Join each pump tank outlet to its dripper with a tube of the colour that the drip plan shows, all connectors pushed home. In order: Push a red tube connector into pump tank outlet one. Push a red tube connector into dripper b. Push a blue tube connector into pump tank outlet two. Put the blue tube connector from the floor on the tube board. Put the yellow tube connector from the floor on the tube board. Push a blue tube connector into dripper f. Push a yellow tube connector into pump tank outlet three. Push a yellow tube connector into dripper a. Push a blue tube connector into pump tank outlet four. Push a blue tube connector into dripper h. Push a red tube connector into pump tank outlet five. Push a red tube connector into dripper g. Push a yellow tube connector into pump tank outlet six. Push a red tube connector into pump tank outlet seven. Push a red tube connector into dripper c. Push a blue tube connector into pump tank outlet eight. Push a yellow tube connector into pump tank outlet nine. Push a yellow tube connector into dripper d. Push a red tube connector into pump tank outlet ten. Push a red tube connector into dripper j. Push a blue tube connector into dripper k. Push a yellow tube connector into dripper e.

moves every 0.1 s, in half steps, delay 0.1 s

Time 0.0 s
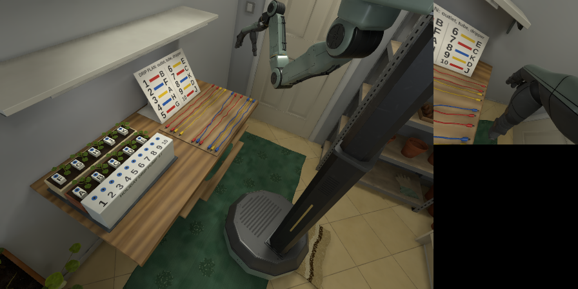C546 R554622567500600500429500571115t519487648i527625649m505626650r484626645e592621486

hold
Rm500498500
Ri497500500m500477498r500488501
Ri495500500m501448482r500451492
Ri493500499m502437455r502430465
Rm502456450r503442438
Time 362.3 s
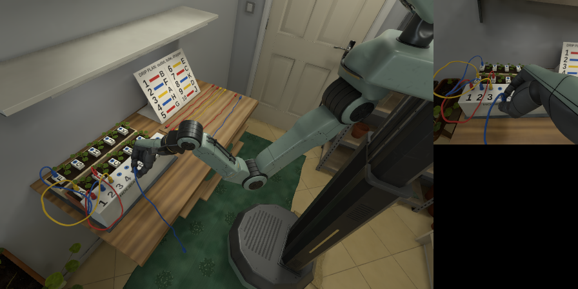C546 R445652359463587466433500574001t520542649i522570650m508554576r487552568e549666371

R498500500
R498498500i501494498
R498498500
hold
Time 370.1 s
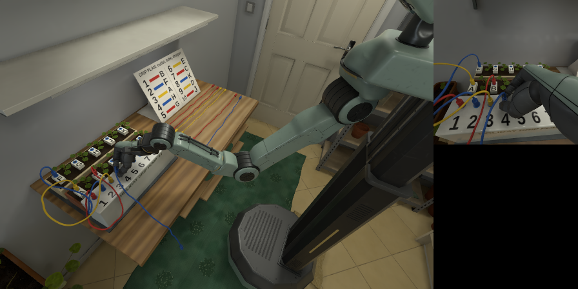C546 R422666367463585463433504574000t519544648i521570650m508554576r487552567e541660377

R504500499t501500500i501500500
Ri501500500
Rt501500500i500500499
Rt500500499i500500499
Rt500499499
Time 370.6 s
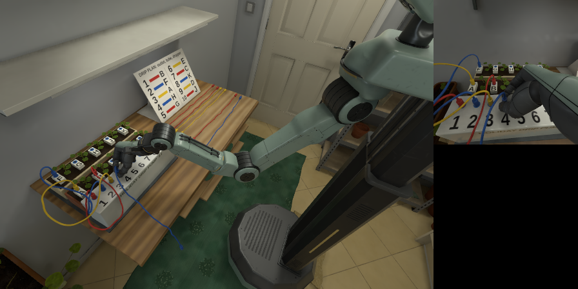C546 R423666367463585463433503574002t519542648i522573650m508554576r487552567e541661376

Rt500495500i500504500m500500501r500500501
Rt500493501i499505500m500500502r500498505
Ri499505500m500499508r500499506
Ri499501500m500499506r500499506
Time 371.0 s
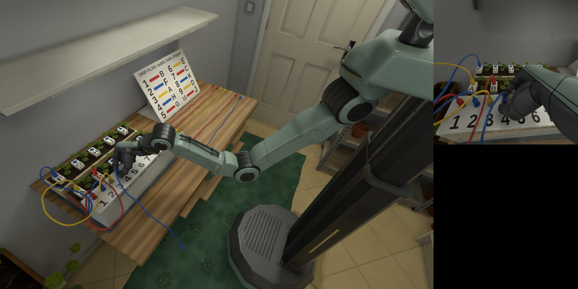C546 R423666367463585463433503574010t519536648i521578650m508553579r487550572e541661376

R512490510t500499500r500499506
R532468528m500498505r500498505
R548446533t500497500i499502500r500498504
R560432524500504498500m500499504r500499502
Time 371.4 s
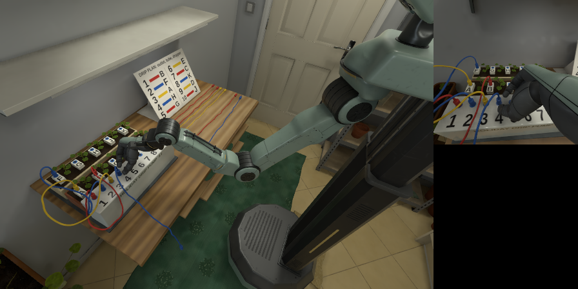C546 R429659372463585463433503575010t519535648i521578650m508551586r487548579e543662378

R574440501499510496500m500501502
R586468470501514494500m500501502
R594490452500518492500
R597498447500520492500m499501502
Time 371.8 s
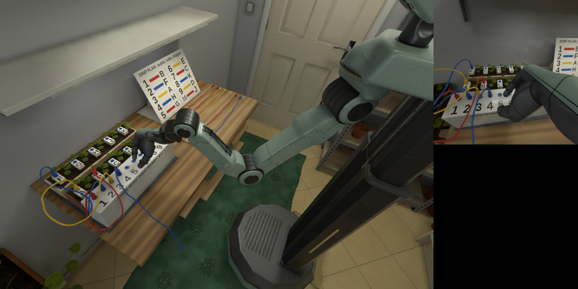C546 R447651367461586467442505581014t519533649i520580650m508552589r487548579e548665374

R597500447501520494500
R599500446502518500500m500501501
R599502446503516505500
R601502444504514511500
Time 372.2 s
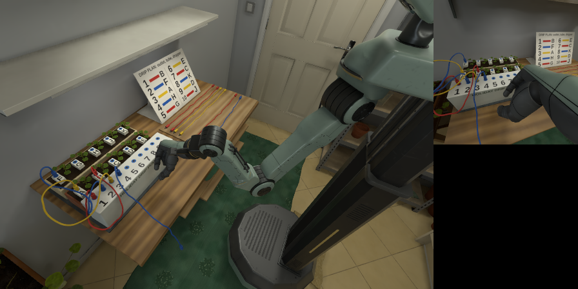C546 R469651356456586474454504589014t519533649i520580650m508552590r487548579e559671365

R601502444503510516500
R601504446501506516500
R598508451496498511500
R594516452491488506500
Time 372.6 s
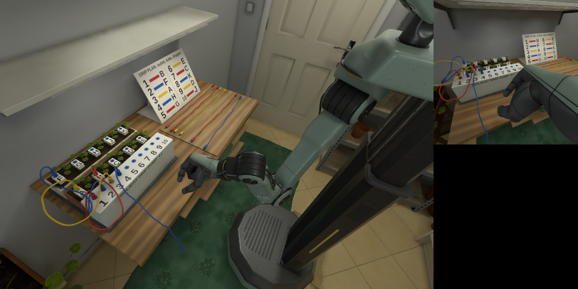C546 R490651344445580476458498591015t519533649i520580650m508553590r487548579e578678362

R589532455488486502500
R583550458489494498500
R570562463489506498500
R549566471488518502500
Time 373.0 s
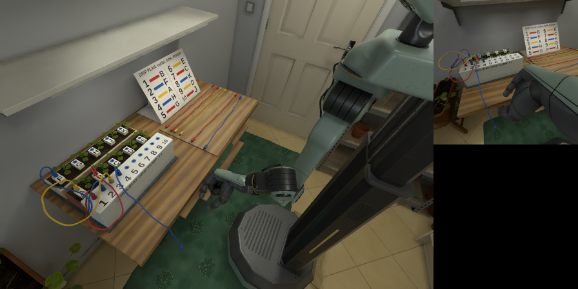C546 R508660335444577468455504589015t519533649i520580650m508553590r487548579e594683369

R531564481498516498500
R516556488512498487500
R507556492516488480500
R503566495510492479500
